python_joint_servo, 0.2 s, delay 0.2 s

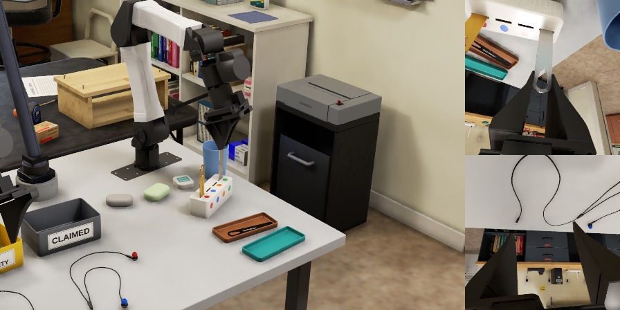R joints 3 -22 126 45 90 -10, 325 -296 919, 52 2 -85, -20 98 -10, 75. L joints -3 -16 114 60 98 16, 311 322 943, 37 15 -92, -35 94 1, 21. Camera 1494 -913 1694, -62 67 -42, 72 69 4
right.servo_j([0.048, -0.378, 2.192, 0.778, 1.577, -0.178])
right.gripper.move(0.075)
left.servo_j([-0.047, -0.277, 1.984, 1.047, 1.702, 0.282])
left.gripper.move(0.021)

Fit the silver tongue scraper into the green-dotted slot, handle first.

left.servo_j([-0.047, -0.285, 2.040, 0.998, 1.702, 0.282])
left.gripper.move(0.018)
